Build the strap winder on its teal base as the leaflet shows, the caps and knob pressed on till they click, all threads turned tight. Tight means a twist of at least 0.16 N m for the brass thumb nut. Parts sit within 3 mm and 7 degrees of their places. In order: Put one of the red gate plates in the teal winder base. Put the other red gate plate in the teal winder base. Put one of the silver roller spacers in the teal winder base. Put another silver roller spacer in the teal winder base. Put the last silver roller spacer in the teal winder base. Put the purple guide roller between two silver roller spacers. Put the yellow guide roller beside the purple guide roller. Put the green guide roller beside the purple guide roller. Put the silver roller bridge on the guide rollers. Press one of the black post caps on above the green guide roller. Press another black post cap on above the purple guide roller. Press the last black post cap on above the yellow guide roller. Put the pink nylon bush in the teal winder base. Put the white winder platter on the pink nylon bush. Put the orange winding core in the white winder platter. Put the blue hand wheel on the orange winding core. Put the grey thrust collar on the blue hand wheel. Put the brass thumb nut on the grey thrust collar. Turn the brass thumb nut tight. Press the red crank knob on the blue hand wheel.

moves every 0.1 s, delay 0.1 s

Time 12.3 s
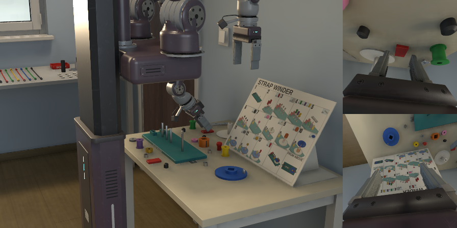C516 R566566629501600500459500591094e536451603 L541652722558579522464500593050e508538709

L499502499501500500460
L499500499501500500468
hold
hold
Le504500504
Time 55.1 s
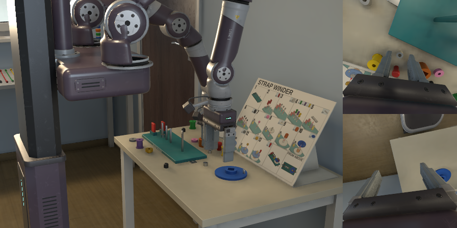C516 R536613546501600500459500591094e539486546 L540651661500600500436500577040e505533648

L500509500500500500460
hold
hold
L499499500
L499499500
L499493500
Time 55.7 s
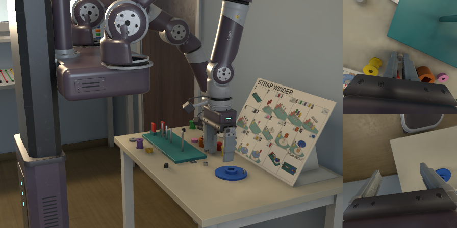C516 R536613546501600500459500591094e539486546 L540655661499600500436500577017e505539648

L497485501
L490476506500502500500
L481470512500504500500
L470469520500505500500
L461471527500507500500
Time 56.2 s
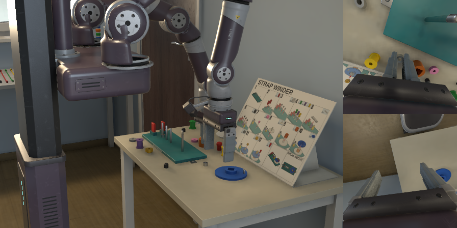C516 R536613546501600500459500591094e539486546 L536645664500600500439500579017e504527651

L456474531500508501500
L453477532500508501500
L453480532501508501500
L454484531501508501500
L458493528500506501500
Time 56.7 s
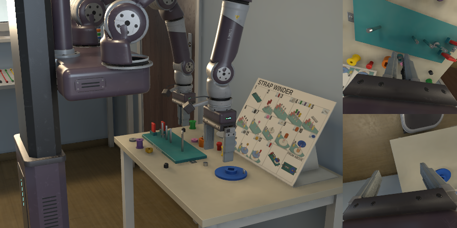C516 R536613546501600500459500591094e539486546 L513632680501600501450500587017e493509665

L465502523500504501500
L479509514501503501500
L491512506501502500500
L497508502
hold
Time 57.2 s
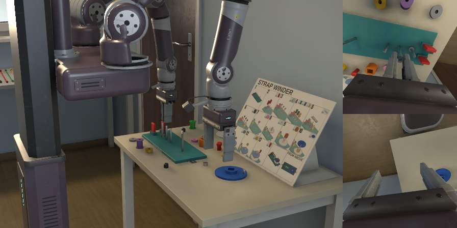C516 R536613546501600500459500591094e539486546 L498634690500600501457499590017e484510675

hold
hold
L499500499
L499501498499500501500
L500502498
L500502499
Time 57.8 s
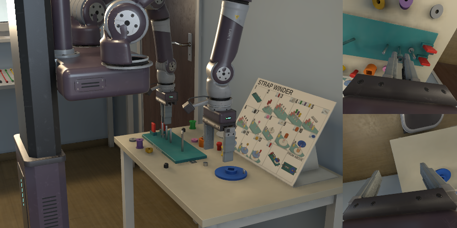C516 R536613546501600500459500591094e539486546 L498635690500600501457499591017e484511675

L499503500
L499504500
L499504499
L499504499
L499505499
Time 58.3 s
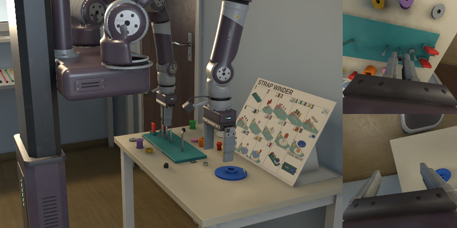C516 R536613546501600500459500591094e539486546 L498637690500600500457500591017e484513675

L500505500
L499503500
hold
hold
hold
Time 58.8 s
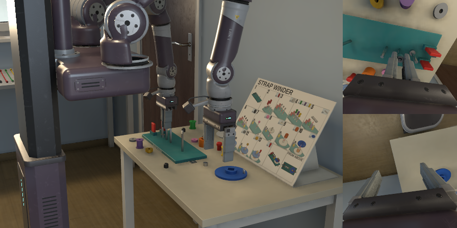C516 R536613546501600500459500591094e539486546 L498639690500600500457500591017e484515675

hold
L500505499
L500512499
L499518500
L499522500
L499520500
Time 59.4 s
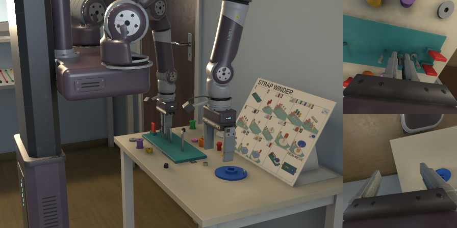C516 R536613546501600500459500591094e539486546 L498646690499600500457500591017e485520675

L499514500
L499508499
L500503499500500500510
L500501500
hold
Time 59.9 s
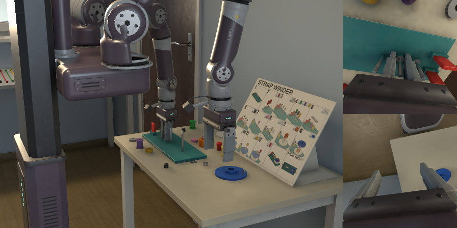C516 R536613546501600500459500591094e539486546 L498652690499600500457500591027e485528675

hold
L499497499
L499491499
L500482500
L499468499
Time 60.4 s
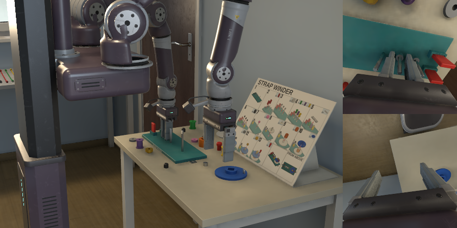C516 R536613546501600500459500591094e539486546 L498649690499600500457500591027e485526675

L501457497500500500513
L509455484500499500500
L517460468500497500500
L525473455500495501500
L530487447499494501500
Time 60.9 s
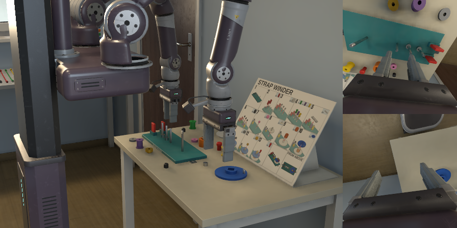C516 R536613546501600500459500591094e539486546 L505628678500600501454499589040e490504665

L532495444499494500500
L531498443499494500500
L531498443499493500500
L532500444499493499500
L531508445499494499500
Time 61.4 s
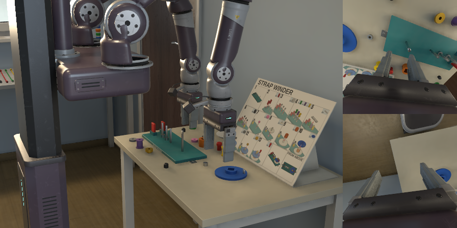C516 R536613546501600500459500591094e539486546 L523626648499600501443499582040e502503641

L529518449499495499500
L521530461499495500500
L513537475499496500500
L505532488499498499500
L501522496
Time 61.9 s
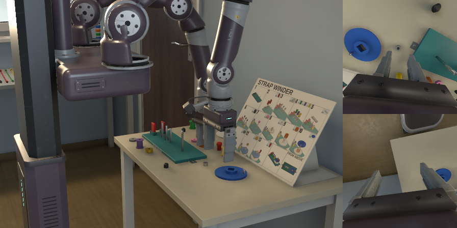C516 R536613545501600500459500591094e539486546 L533640630499600500437499578040e508516628

L499511499500499499500
hold
hold
L500506500
L500514501
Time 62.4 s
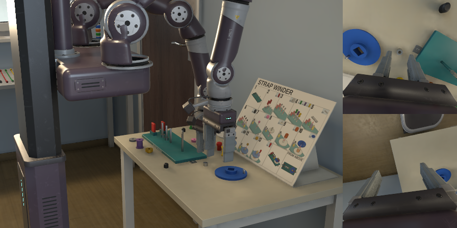C516 R536613545501600500459500591094e539486546 L533646629499600500436499577040e508523627

L500519501
L499520500499500499500
L499516500
L499509500500500499460
L499504500
